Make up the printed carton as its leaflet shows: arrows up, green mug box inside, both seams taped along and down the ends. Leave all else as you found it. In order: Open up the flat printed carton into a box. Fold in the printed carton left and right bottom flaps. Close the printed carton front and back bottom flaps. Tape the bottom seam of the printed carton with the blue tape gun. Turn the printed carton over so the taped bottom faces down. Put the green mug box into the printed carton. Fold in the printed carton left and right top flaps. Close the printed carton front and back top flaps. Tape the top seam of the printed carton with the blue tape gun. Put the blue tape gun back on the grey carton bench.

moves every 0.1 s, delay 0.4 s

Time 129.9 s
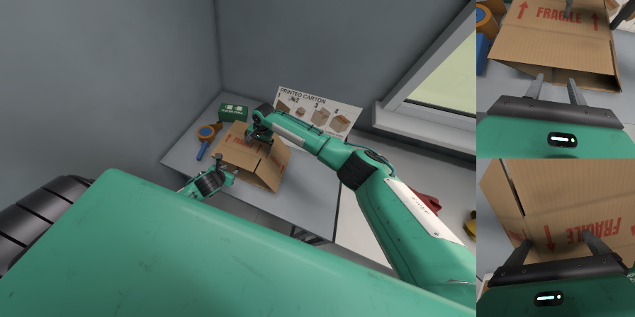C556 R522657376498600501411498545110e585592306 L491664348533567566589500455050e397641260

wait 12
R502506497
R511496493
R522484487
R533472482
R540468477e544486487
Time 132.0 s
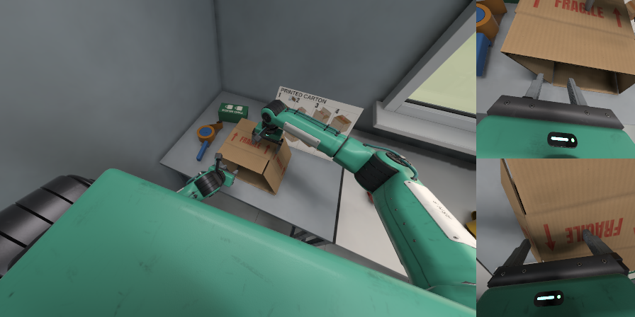C556 R533650369500600501411499545110e596590303 L491664348534567566589500455050e397641259

R498488468511491502468
R491491454513491502500
R487497445514493501500
R485503444514495500500
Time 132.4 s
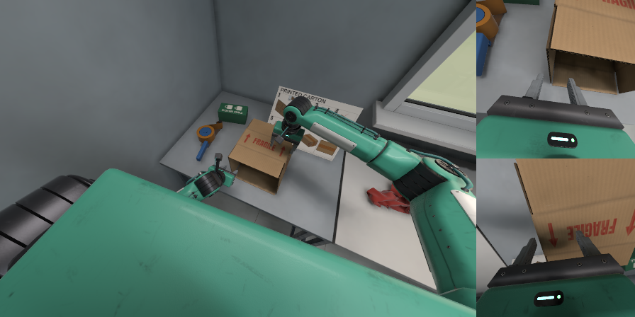C556 R547639360499600505409497542071e614585295 L491664348533567566589500455050e396640259

R487511448514497499500
R489519455514500497500
R493527463514503495500
R497533471514506493500
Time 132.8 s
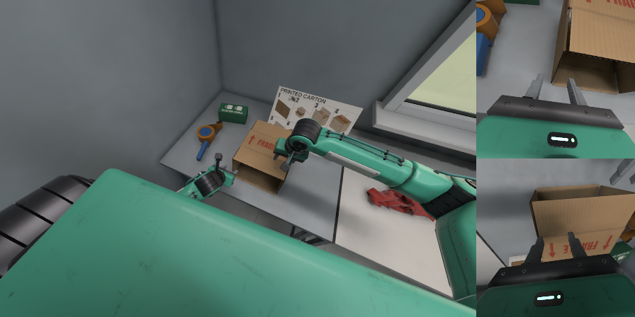C556 R543637340495597525405488529050e627588284 L491664348534567566589500455050e396640259

R502538479514508490500
R505540487515509488500
R508534497515510487500
R510525503513510487500
